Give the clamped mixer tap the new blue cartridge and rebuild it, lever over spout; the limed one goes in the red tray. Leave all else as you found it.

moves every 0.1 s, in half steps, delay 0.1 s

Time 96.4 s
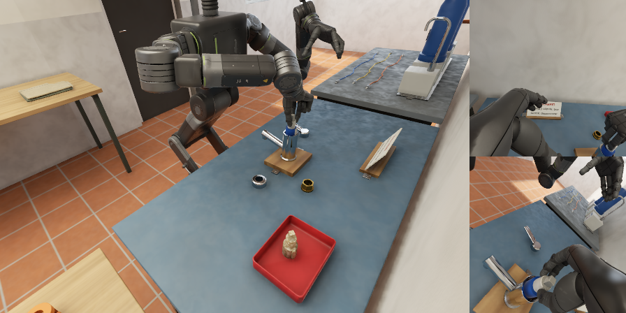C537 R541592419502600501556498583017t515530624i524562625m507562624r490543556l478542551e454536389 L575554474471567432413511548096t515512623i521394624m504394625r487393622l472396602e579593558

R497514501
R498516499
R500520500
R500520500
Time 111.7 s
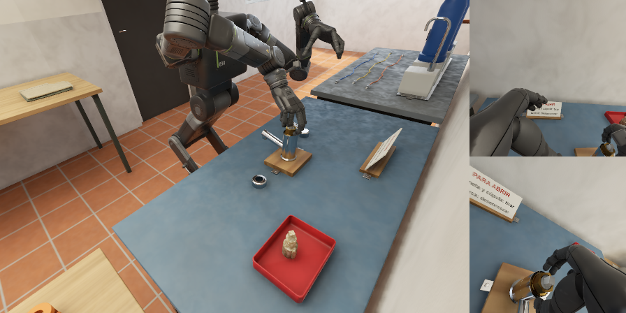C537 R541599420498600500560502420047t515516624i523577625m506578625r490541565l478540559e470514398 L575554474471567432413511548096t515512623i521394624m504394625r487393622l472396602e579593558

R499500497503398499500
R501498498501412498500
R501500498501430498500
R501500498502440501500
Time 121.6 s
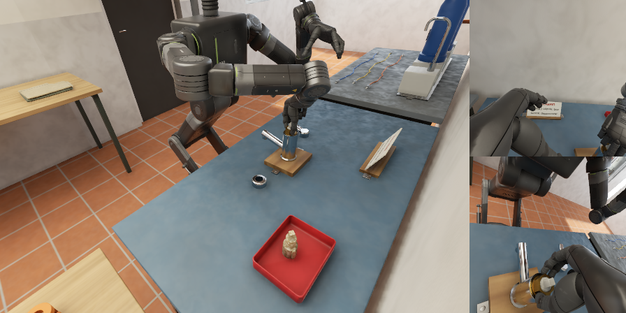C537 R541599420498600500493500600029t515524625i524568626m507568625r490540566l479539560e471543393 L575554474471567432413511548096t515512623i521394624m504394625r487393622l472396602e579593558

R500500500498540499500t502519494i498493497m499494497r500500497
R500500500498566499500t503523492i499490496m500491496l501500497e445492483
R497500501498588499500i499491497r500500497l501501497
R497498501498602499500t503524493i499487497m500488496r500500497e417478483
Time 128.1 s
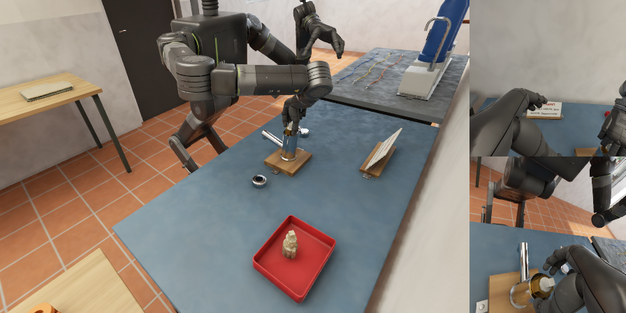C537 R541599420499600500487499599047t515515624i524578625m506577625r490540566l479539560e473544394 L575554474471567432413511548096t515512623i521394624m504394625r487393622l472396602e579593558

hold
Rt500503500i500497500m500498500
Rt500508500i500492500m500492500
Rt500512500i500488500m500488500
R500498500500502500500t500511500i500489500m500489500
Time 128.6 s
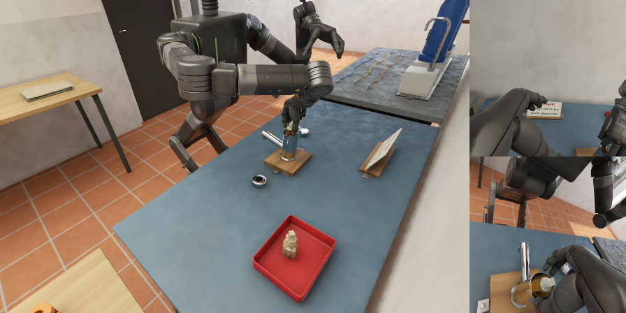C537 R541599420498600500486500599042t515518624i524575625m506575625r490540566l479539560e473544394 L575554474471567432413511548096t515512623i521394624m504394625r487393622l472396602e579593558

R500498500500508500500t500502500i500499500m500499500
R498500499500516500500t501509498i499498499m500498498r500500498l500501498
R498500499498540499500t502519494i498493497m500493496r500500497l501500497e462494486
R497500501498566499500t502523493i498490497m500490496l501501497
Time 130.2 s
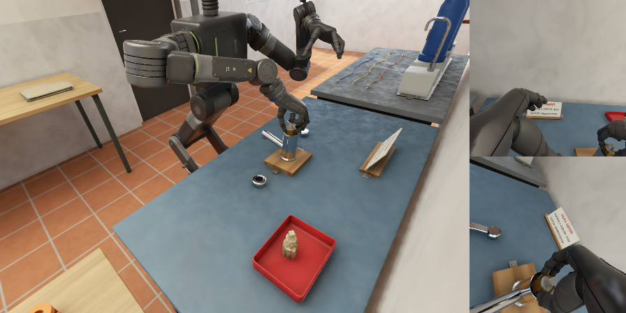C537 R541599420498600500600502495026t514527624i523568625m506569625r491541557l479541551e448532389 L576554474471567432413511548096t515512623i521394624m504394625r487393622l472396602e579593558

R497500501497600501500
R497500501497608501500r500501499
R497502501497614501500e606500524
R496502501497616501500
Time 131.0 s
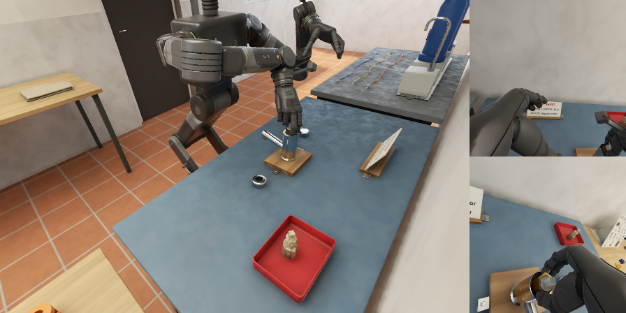C537 R541600419500600501503501400026t516527624i524568625m506568625r490542556l478542551e480533398 L575554474471567432413511548096t515512623i521394624m504394625r487393622l472396602e579593558

R495502503499614502500e568442563
R495502503499604502500e551462551
R497502503499586502500
R497502503499550502500
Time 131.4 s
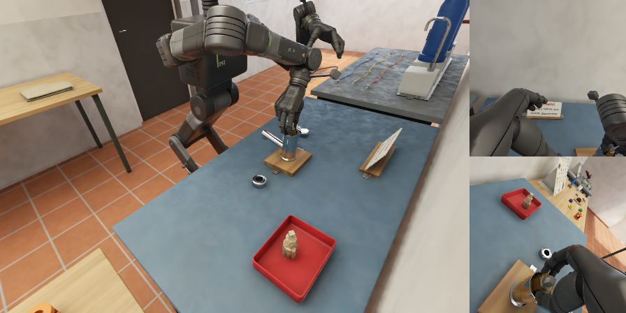C537 R541600419500600500439500421026t517526624i524568625m506568625r490542556l478542551e494521409 L575554474471567432413511548096t515512623i521394624m504394625r487393622l472396602e579593558

hold
R497502503501504503500
hold
Rt500523493r500501500
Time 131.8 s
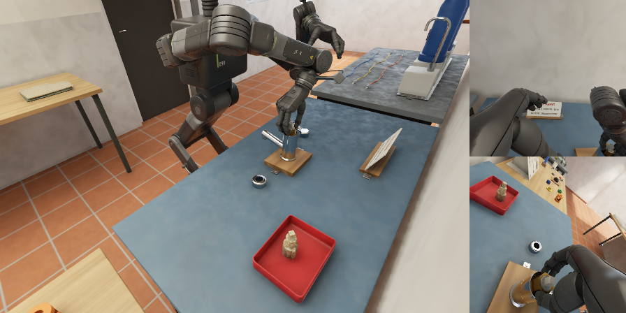C537 R541600419499600500417499444026t517526624i524568625m506568625r490542556l478542551e496522411 L575554474471567432413511548096t515512623i521394624m504394625r487393622l472396602e579593558

Rt500512497i499494499m500493498
Rt501500500i500499500m500499500r500499500
Rt500499500i500501500m500501500r500499500
Rt500498500i500502500m500502500
R497500501500496500500i500502500m500502500
R498498499500490500500t500498500i500503500m500503500
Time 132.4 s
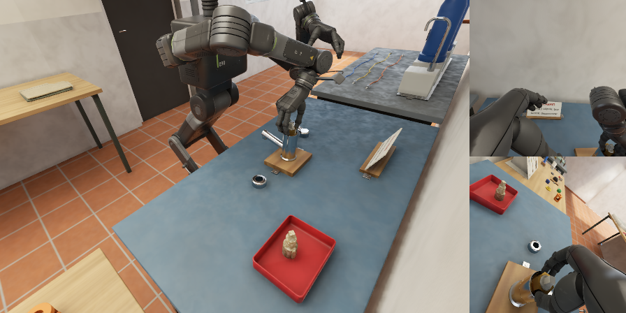C537 R541600420499600500417499444030t517524624i524570625m506570625r490542556l478542551e496523411 L575554474471567432413511548096t515512623i521394624m504394625r487393622l472396602e579593558

R498498499500472500500t499492500i500509500m500509500r500500503l500498503e496486501
R498498499500446500500i500507500m500507500r500499504
R498498499500420500500t498494500r500497505l501498506
R497500501502402501500r500499506l500500504e465472483
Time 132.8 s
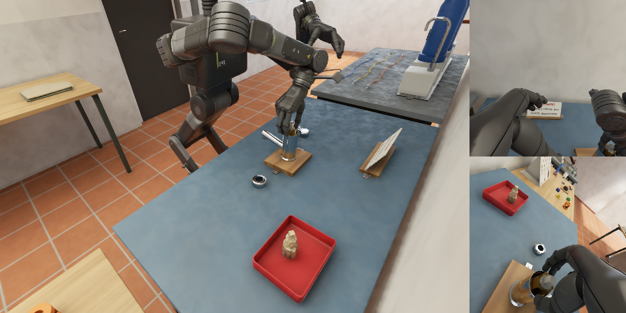C537 R541600420499600500430499429044t516518624i524577625m506577625r490542559l478541553e495520411 L575554474471567432413511548096t515512623i521394624m504394625r487393622l472396602e579593558

R499498502502392501500l500500503
R498498499502390501500r500501503l500500502e442470471
R498498499502388501500r500500502
R498498499503388499500r500500502l500500502e416486459
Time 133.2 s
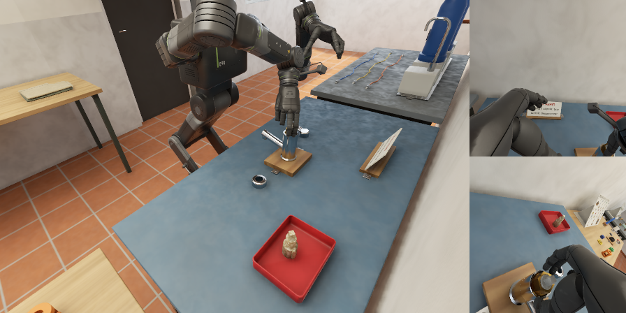C537 R541600420498600500495500400047t515516624i524578625m506578626r490540564l478540557e486515406 L575554474471567432413511548096t515512623i521394624m504394625r487393622l472396602e579593558

R497498501503388499500
R497498501503388499500e394522450
R500498500501390498500l501499501
R499500497501392498500
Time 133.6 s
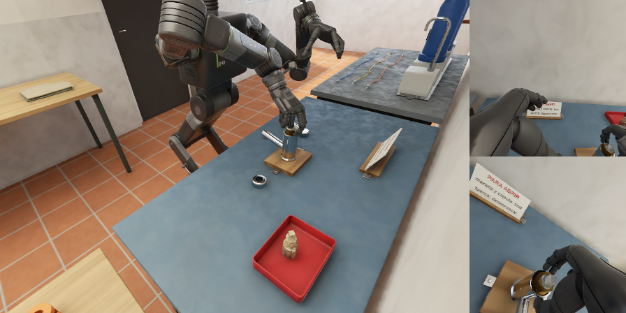C537 R541600420498600500569502427047t515516624i524578625m506578626r490540566l478540559e467514397 L575554474471567432413511548096t515512623i521394624m504394625r487393622l472396602e579593558

R499498497502404501500e435498488
R501498498502424501500
R503498499503440499500
R501500498503446499500
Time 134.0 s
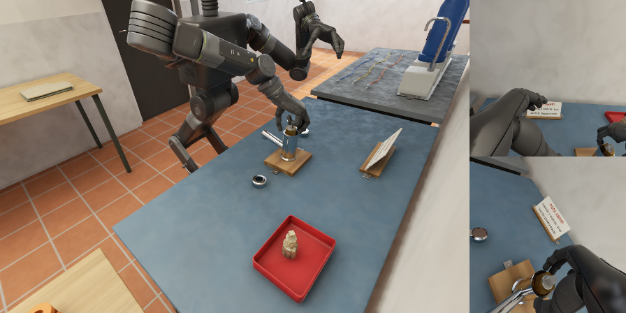C537 R540600420497600499599503486047t515516624i524578625m506578626r490540566l479539560e454515393 L575554474471567432413511548096t515512623i521394624m504394625r487393622l472396602e579593558

R501498496501446498500e490504497
R501498498500446500500e486540485
R500500500500446500500e480570477
R498500499500446500500e484580478
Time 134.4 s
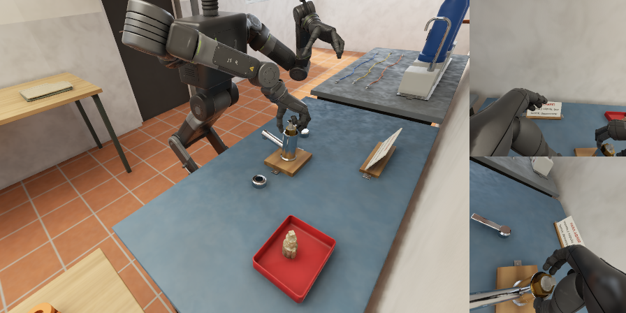C537 R541599420498600500597502524047t515516624i524578625m506578626r490540566l479539560e451517393 L575554474471567432413511548096t515512623i521394624m504394625r487393622l472396602e579593558

R500500500500440500500e495586482 Le501500496
R499498502502426501500e516592488
R497500501502410501500
R500500500503398499500
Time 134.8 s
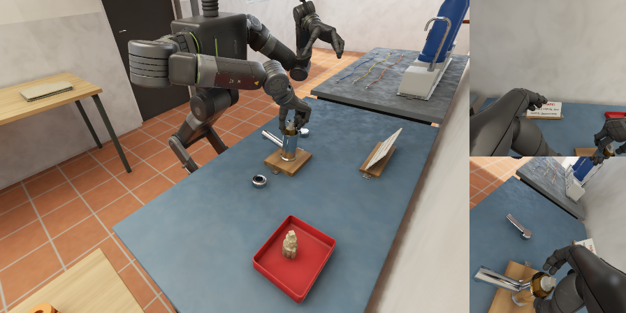C537 R541599420498600499583502556047t515516624i524578625m506578626r490540566l479539560e450535389 L575554474471567432413511548096t515512623i521394624m504394625r487393622l472396602e579593557

R502498501501392498500
R501500503502398501500e590516522
R499498502500412500500
R499498502500444500500
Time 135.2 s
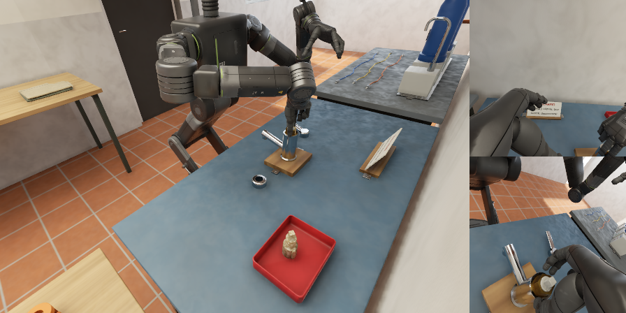C537 R541600420499600500526501597047t515516624i524578625m506578626r490540566l479539560e465543391 L575554474471567432413511548096t515512623i521394624m504394625r487393622l472396602e579593557

R497500501500474500500
hold
hold
hold
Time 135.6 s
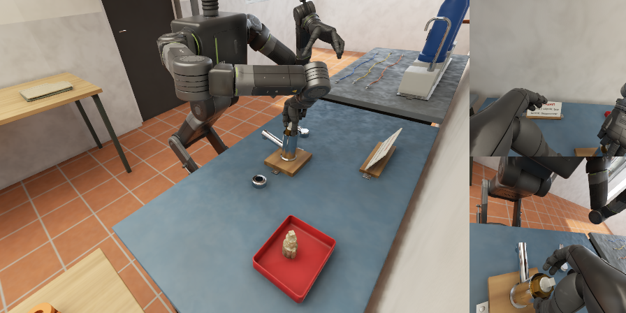C537 R541599420498600500492499600047t515516624i524578625m506578626r490540566l479539560e472543393 L575554474471567432413511548096t515512623i521394624m504394625r487393622l472396602e579593558

Rt500504500i500495500m500495500
R498500499498502499500t500510500i500490500m500490500
Rt500512500i500488500m500488500
R498500499500502500500t500511500i500495500m500494500
R500498500500506500500t500498500i500494500m500495500
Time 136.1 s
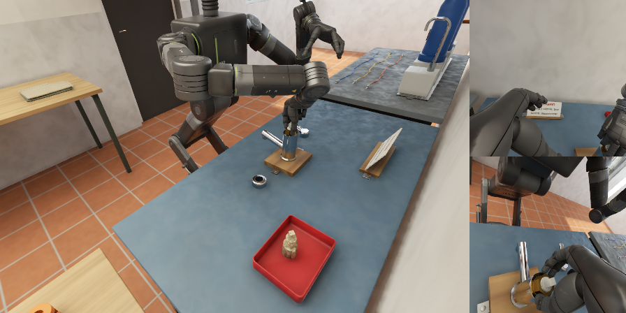C537 R541600420499600499493500600031t515523624i524569626m506569626r490540566l479539560e471543393 L575554474471567432413511548096t515512623i521394624m504394625r487393622l472396602e579593558

R499500502500516500500t501507498i499496499m500495498r500500499l500500499
R499500502500540500500t502517495i499491497m500491496r500500497l500500497e464492489
R500500500500566500500t503527491i498489496m499488494l501500497
R499500497498590499500t503526492m499489495r500500497
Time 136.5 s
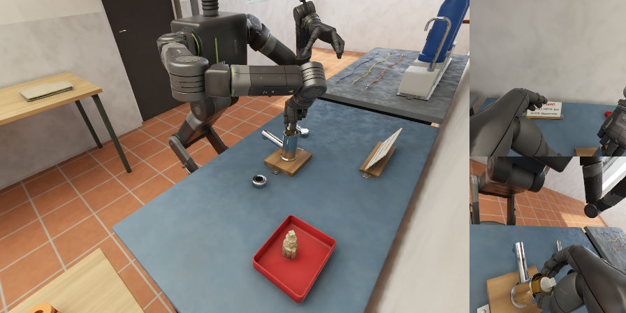C537 R541600420498600500501500600028t515523624i524566626m507567626r490540566l479539559e468543392 L575554474471567432413511548096t515512623i521394624m504394625r487393622l472396602e579593558

R498500499498602499500i498488497m499487495r500500497l501501497e417480483
R498498499498600499500
R498498499499592497500r500500497e445456495
R498500499498584499500r500500497l500500498
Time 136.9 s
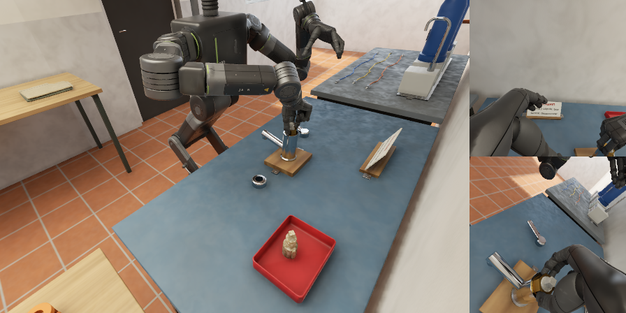C537 R541600420498600499566502575026t515526624i523567625m506567625r490540561l479540555e453539389 L575554474471567432413511548096t515512623i521394624m504394625r487393622l472396602e579593558

R498500499498576499500e478448504
R496500499498572499500i499487496r500501497l500500498
R496500501498568499500e494490500
R496502501499572502500
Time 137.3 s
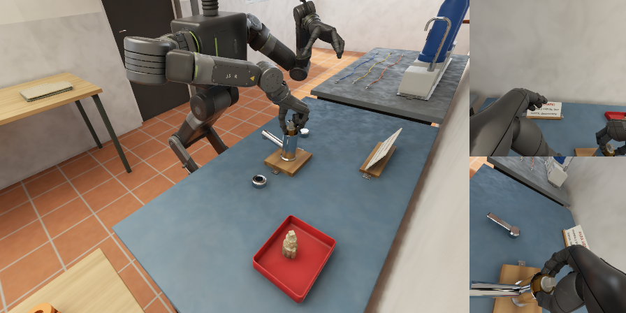C537 R541600420498600500594502535026t515526624i523567625m506568625r491540559l479540553e448530389 L575554474471567432413511548096t515512623i521394624m504394625r487393622l472396602e579593558

R496502499499572502500r499501499l500501499
R496500499497548501500
hold
R496500499497504501500m499485495r500501499l500501499
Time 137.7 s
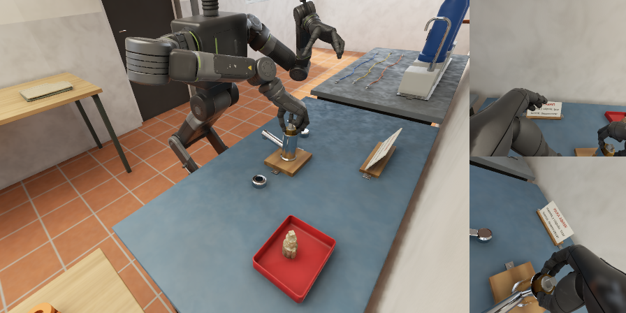C537 R541600420499600501599501486026t513526624i524567625m507568625r490542557l479541552e449531389 L576554474471567432413511548096t515512623i521394624m504394625r487393622l472396602e579593558

hold
hold
R496500499499502502500t505525492i498486496m499484494r500501499
R496500499499506502500
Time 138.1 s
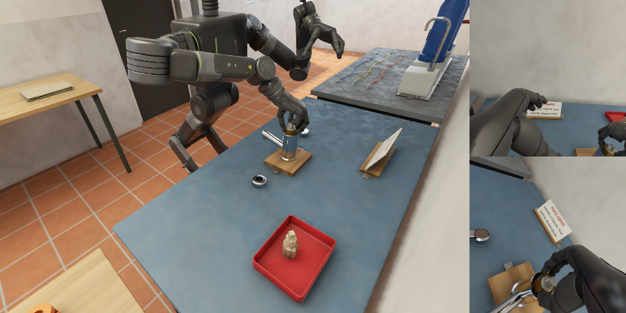C537 R541600420499600500599501484026t513526624i524567625m506568626r490542556l478542551e449531389 L575554474471567432413511548096t515512623i521394624m504394625r487393622l472396602e579593558

R496500499497524501500t506526492
R496500499497542501500t506526491
R496500501499554502500i498485495
R496500501499558502500
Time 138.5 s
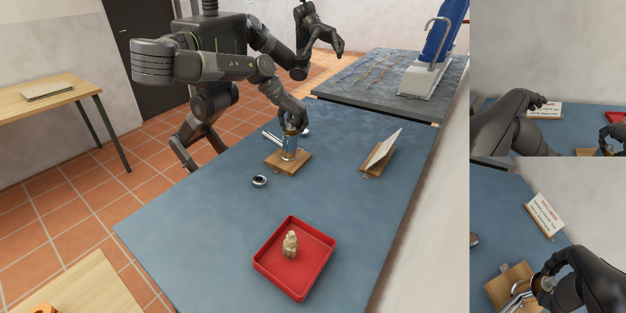C537 R541600420499600500594501465026t515527624i524567625m506568626r490543556l478542551e451531389 L575554474471567432413511548096t515512623i521394624m504394625r487393622l472396602e579593558

R496500501499558502500
R496500501499558502500
R496500501499558502500
R496500501499554504500e556494515
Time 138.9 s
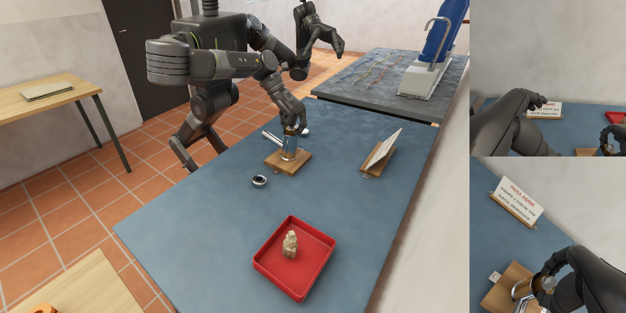C537 R541600420500600501573501432026t513527624i524567625m507569626r490543556l478542551e459533390 L576554474471567432413511548096t515512623i521394624m504394625r487393622l472396602e579593558

R494500500499538504500
Rt509525491i498486496m499482493
hold
hold
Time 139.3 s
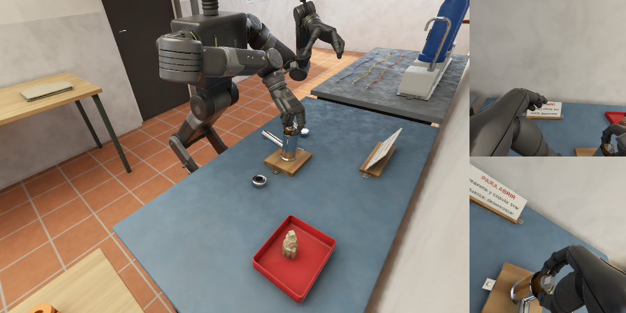C537 R541600420500600501557501418025t513527624i525566625m506568626r490543556l478542551e466532392 L575554474471567432413511548096t515512623i521394624m504394625r487393622l472396602e579593558

hold
hold
R499500504499506502500
R499500504499524502500
R499500502501544503500
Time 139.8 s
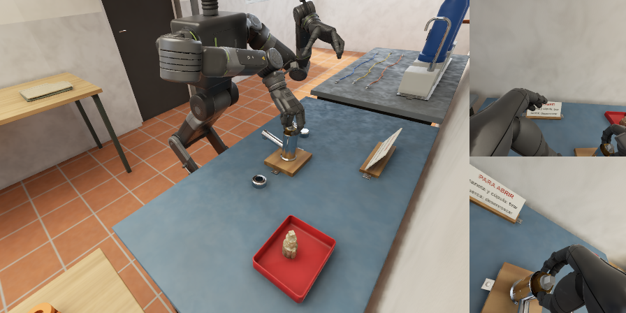C537 R541600419499600501555501416025t513527624i525567625m507568625r490543556l478542551e466532392 L575554474471567432413511548096t515512623i521394624m504394625r487393622l472396602e579593558

R499500502501556503500t509525491i496485495m499485494
R499500502499558502500e552502520
R499500502499538502500t514525491i496485495
R499500502499516502500
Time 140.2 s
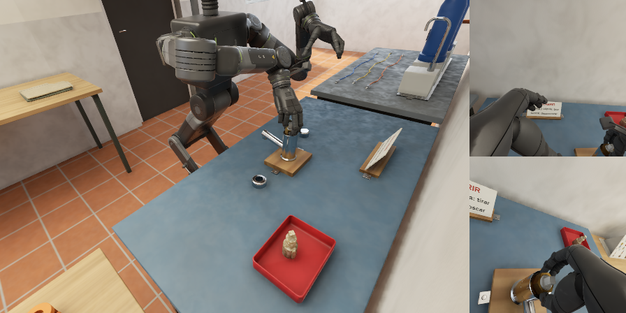C537 R541600420500600502526502403023t509528623i525566625m506566625r490543556l478542551e474533395 L575554474471567432413511548096t515512623i521394624m504394625r487393622l472396602e578593558

Rt517525491
hold
Rt518525491
Rt510513497i498492498m499493497
R499500502499504502500t499500500i500499500m500499500
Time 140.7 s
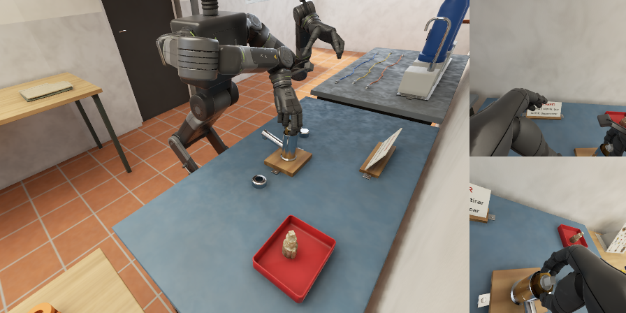C537 R541600420500600502520501402023t509528623i525566625m506566625r490543556l478542551e476533396 L575554474471567432413511548096t515512623i521394624m504394625r487393622l472396602e578593558

Rt500499500i500501500m500501500
Rt500498500i500502500m501502500
Ri500502500m500502500
R497500501t501497500i500503500m500502500
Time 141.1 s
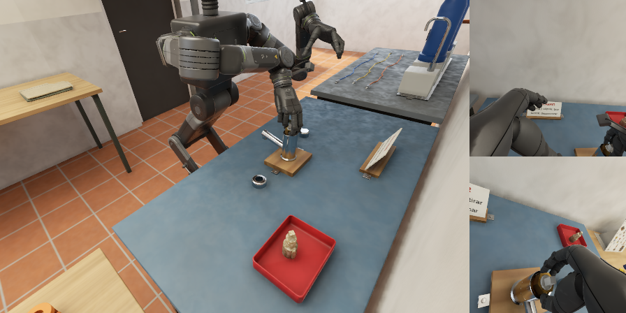C537 R541600420500600501518501402028t507526623i525568625m506569625r490543556l478542551e477533396 L575554474471567432413511548096t515512623i521394624m504394625r487393622l472396602e578593558

R497492501t504491500i499509500m500508500r500498504l500499503
R498480499t505486501i499516500m500516500
R498460499t505483501i498520500m500519500r500498507l501498506
R498444499t504487501i499512500m500512500r500499505l500499503
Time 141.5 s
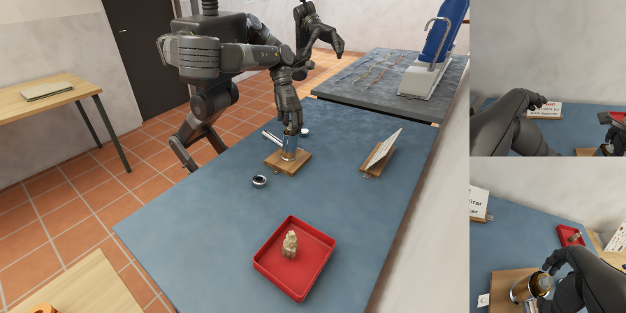C537 R541597420499600501518501402049t512516624i525580625m506580625r490541559l478541553e476532396 L575554474471567432413511548096t515512623i521394624m504394625r487393622l472396602e578593558

R485456487502500494500i499504500r500500504
R461492469502500486500i500499500r500500502l500500502
R441528452503500478500r500500502
R433550448503500476500r500500502e385538466
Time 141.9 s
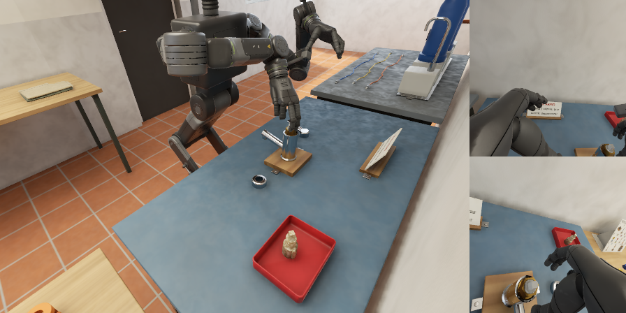C537 R538591417504600502518501402068t515505624i524588625m506588625r490541564l478540556e469530394 L576554474471567432413511548096t515512623i521394624m504394625r487393622l472396602e578593558

R431558447503500476500l500500502e379540477
R432558448503500476500r500500501e371538485
R433558448504500474500
R433560448506500475500
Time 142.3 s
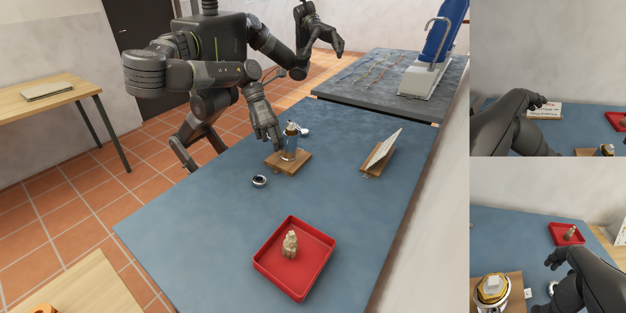C537 R523603405523597505518501402068t515505624i524588625m506588625r490541566l478540559e445537388 L575554474471567432413511548096t515512623i521394624m504394625r487393622l472396602e578593558

R435556446504502474500l501499501
R436556449503502476500
R443552455502500480500
R452544460502500482500
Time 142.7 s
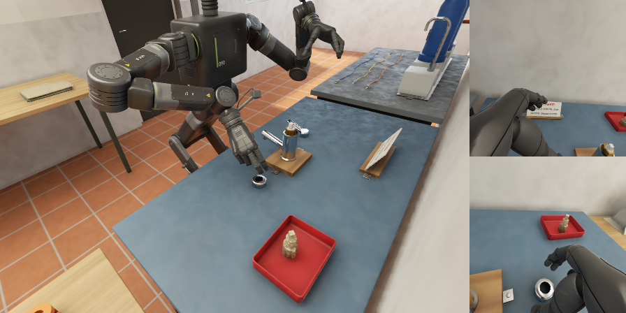C537 R511615394539592508518500402068t515505624i524588625m506588625r490540566l479539560e419545392 L575554474471567432413511548096t515512623i521394624m504394625r487393622l472396602e579593558

R465532472502500486500
R481514486
hold
hold
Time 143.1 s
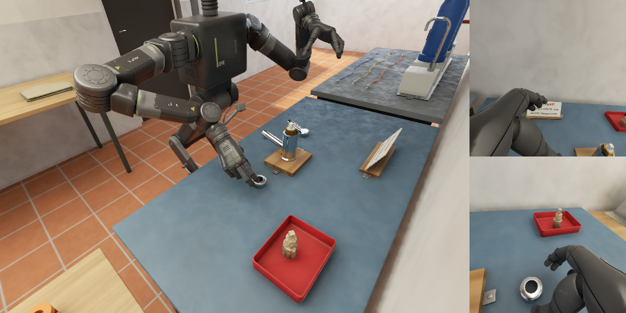C537 R505620390546588509518500402068t515505624i524588625m506588625r490540566l479539560e407547397 L575554474471567432413511548096t515512623i521394624m504394625r487393622l472396602e579593558

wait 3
R502500501
R504500501
hold
hold
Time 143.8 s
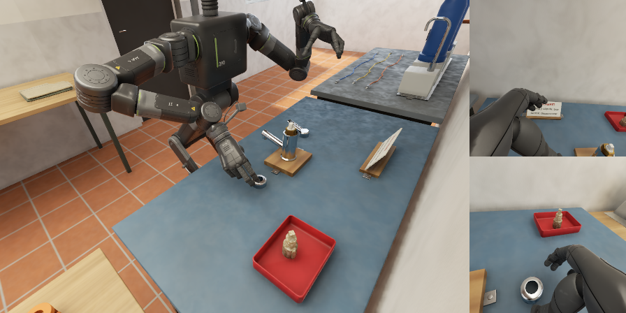C537 R505620390546588509518500402068t515505624i524588625m506588625r490540566l479539560e407547396 L575554474471567432413511548096t515512623i521394624m504394625r487393622l472396602e579593558

hold
R510518503t500503500i500499500m500498500
R517534505t501512500i500494500m500494499r500500498l500501498
R521542507t500504500i500498500m500498500r499500500l500500499e545510483
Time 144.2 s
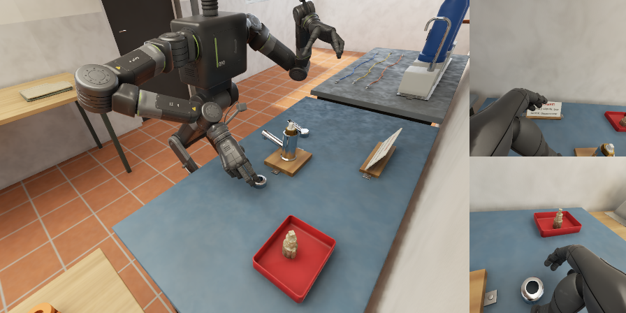C537 R506621390546588509518500402067t515506624i524588625m506588625r490540566l479539560e409548396 L575554474471567432413511548096t515512623i521394624m504394625r487393622l472396602e579593558

R519538506t500499500r500500501e540510485
R517530505i500502500r500500501l500500501
R511524505m500501500
R507512504
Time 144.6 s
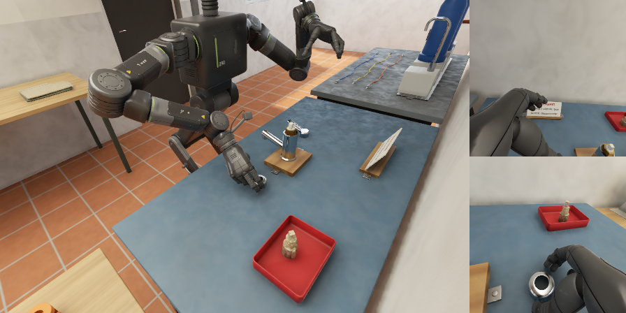C537 R509629391546588509518500402061t515510625i524585625m506586625r490540566l479539559e416550393 L575554474471567432413511548096t515512623i521394624m504394625r487393622l472396602e579593558

hold
Rm500501501
hold
R499504502502500501500
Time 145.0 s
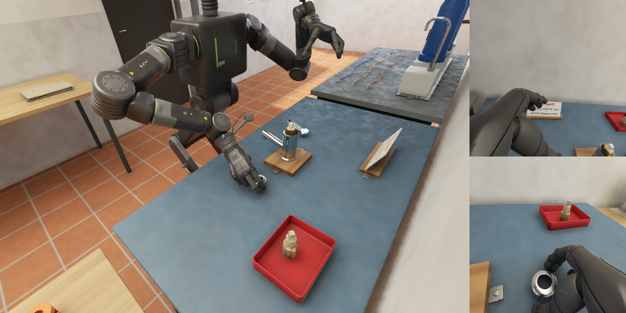C537 R511630391547588508518499402063t515508625i524586625m507586625r490540566l479539560e418551392 L575554474471567432413511548096t515512623i521394624m504394625r487393622l472396602e579593558

Rt500505500i500495500m500495501
Rt500511500i500489500m500489501
Rt500511500i500488500m499488501
Rt500511500i500488500m499488500
R499504504t500501500i500499500
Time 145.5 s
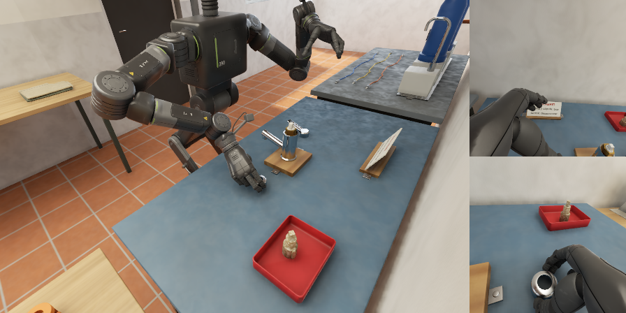C537 R511630391547588507518499402048t515516625i524577626m507580626r490540566l479539560e418551392 L575554474471567432413511548096t515512623i521394624m504394625r487393622l472396602e579593558

R499502504t501509499i499495499m499497499r500500499l500500499
R499488504t502520496i498490498m499494498r500500497l500500497
R501464504t503529492i498486497m499490496l501500497
R508436509r500500497
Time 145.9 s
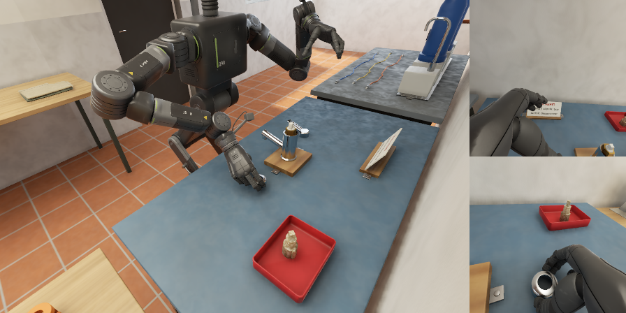C537 R511629391546588508518500402043t515518624i523576625m506576625r490540564l478539558e418551393 L575554474471567432413511548096t515512623i521394624m504394625r487393622l472396602e579593558

R516418515500498500500t502529492i499482496m500486496r500500497l501501498
R531410528500494500500l501501498
R544414541500490500500r500500497l500500498e526472489
R553418552500488500500r500500497l500500498e547472485
